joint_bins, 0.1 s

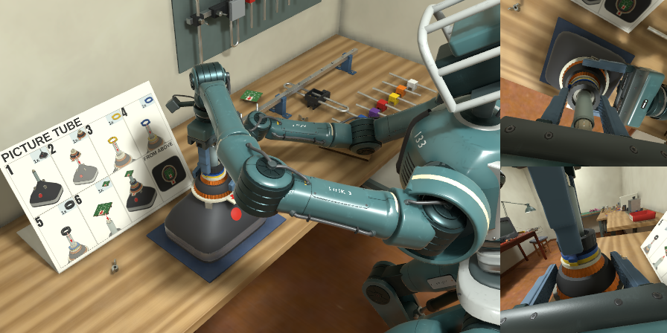R joints 51 0 -41 67 -76 54 -66, 535 167 920, 1 100 -8, 100 -1 1, 84. L joints 109 30 -96 75 -75 98 42, 535 168 973, -1 1 -100, -6 -100 -1, 49. Torso joints 274. Base. Camera -1 1006 1759, 36 -69 -63, -89 -46 -1

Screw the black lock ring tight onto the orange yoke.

128 128 128 128 128 128 128 189 126 129 131 129 125 129 88 108 128 128 128 128
